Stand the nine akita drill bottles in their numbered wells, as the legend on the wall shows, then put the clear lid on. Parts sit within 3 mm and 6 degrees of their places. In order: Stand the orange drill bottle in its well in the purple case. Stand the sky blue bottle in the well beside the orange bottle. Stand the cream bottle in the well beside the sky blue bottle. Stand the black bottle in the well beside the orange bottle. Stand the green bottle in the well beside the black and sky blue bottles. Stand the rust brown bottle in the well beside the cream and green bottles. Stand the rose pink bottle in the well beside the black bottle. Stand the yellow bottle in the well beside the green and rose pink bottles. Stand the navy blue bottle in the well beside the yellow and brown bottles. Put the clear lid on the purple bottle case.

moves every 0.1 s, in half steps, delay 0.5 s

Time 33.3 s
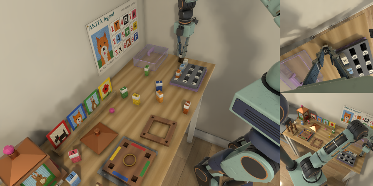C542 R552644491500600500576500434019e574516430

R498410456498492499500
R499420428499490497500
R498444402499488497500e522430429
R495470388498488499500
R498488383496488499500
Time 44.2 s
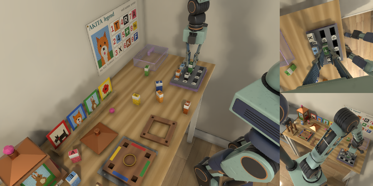C542 R557637453502600499588498452019e577495409

R500510500
R500512500
R500512500
R500510500
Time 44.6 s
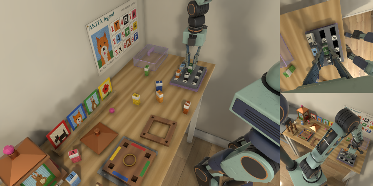C542 R557639453502600499588498452019e576496411

R500508500
hold
R500502500
hold
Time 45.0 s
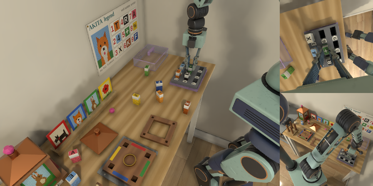C542 R557642453502600499588498452019e576497412

hold
R500500500500500500511
hold
hold
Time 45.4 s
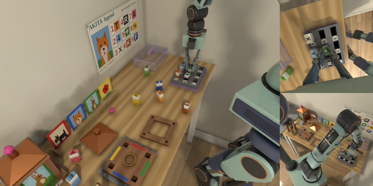C542 R557643453502600499588498452019e575498413

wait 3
R500494500
R500474500
R499452493500496500500
R490442466499478502500
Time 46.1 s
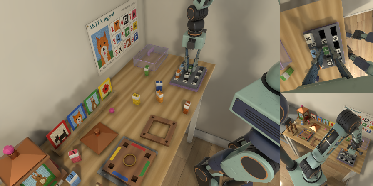C542 R557643453502600499588498452030e575499413

R483448435497458501500
R479466418496448500500
R476482415496442500506
R477492417495440502500
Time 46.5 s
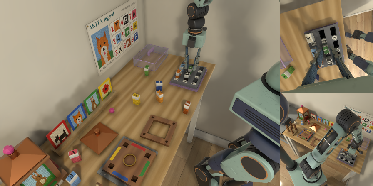C542 R557639453502600499588498453030e576497412

R480496421495442502510
R480498425494442500500
R479498425494440500505
R479500423494440500500
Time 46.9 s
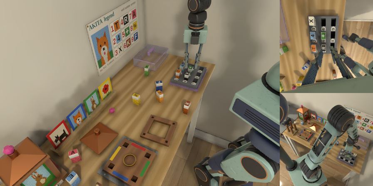C542 R554630439502600498598498483030e581489401

R481502423496442499500
R478504420496442499500
R478504416494444498500
R480508416494448498500
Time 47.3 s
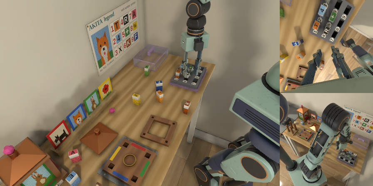C542 R549629422503600496596499528042e582485395

R481512423496456499503
R486518445496470499500
R492522467498482499500
R496514488
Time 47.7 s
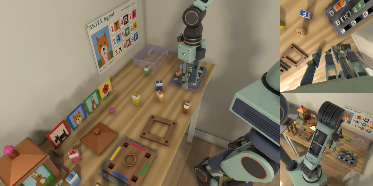C542 R545630405506600495574499567046e581484390

R499504497
R500500500497500501500
hold
R499500502500500500500
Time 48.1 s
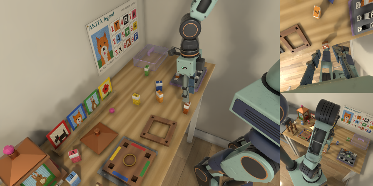C542 R542633390509599495552499585049e576485387

hold
hold
R504506501
R507514503
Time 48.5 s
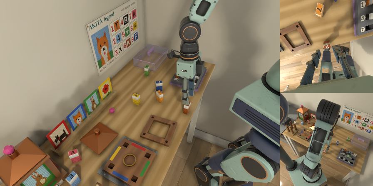C542 R541634389509599494551500586049e574486388

R507522503
R506526502
R504530501
R502532501
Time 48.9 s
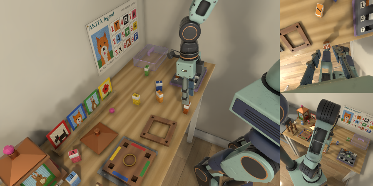C542 R541634390509599495550500586049e574486388

R500526500
R500518500500500500478
R500512500
hold
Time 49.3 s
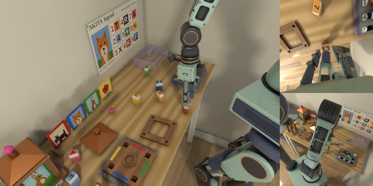C542 R543639390509599495550500586049e571488390

R500502500
hold
hold
R502478501e526486500
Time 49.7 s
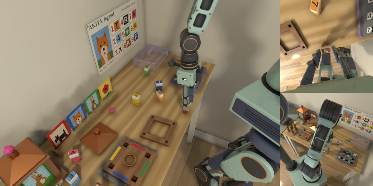C542 R543644390509599494551500586041e565492391

R502450505
R505424519
R509412536
R517420561500498500500
R524432585
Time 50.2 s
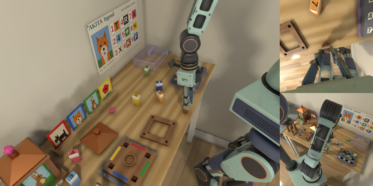C542 R543645390509599495551500586031e565493392

R531452601
R534468609
R532482612500498500500
R534492613
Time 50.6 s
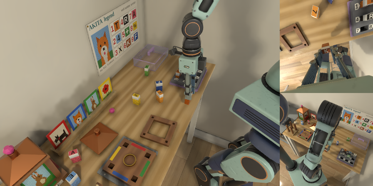C542 R544630394509599495551500586031e579484388

R534498613
R535500611
R536502614503498499500
R534504613
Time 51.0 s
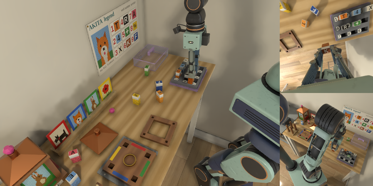C542 R550619415509599494550501587031e590481389

R535516607
R529532598
R522558569
R511574532
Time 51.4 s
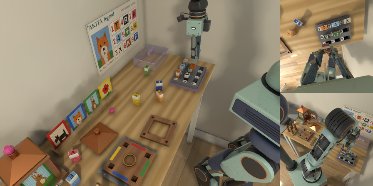C542 R557617439509599494549501587031e592485399

R501566507
R498548499
R498526499500498500500
hold
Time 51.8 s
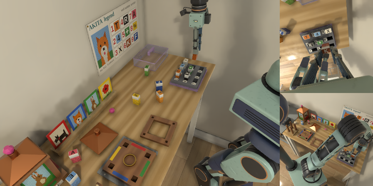C542 R565621462509599494548501587031e593492413

hold
hold
hold
R499504497
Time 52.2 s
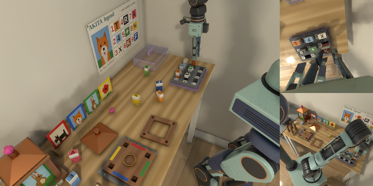C542 R566634467509599495548500587031e590499422

R499506497
R498510499
R500512500
R500512500
R500510500
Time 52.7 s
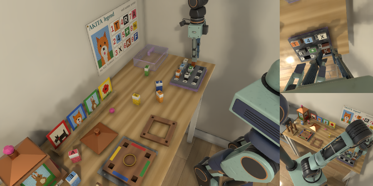C542 R566635467509599494548501588031e590500422

R500510500
R500512500
R500512500
R500512500
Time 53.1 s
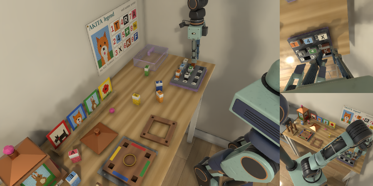C542 R566637466509599494548501588031e589501423

R500510500
R500508500
R500506500
R500504500
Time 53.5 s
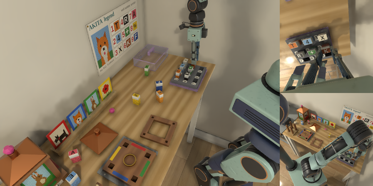C542 R566640466509599494548501588031e589502424

hold
hold
R500500500500500500513
hold
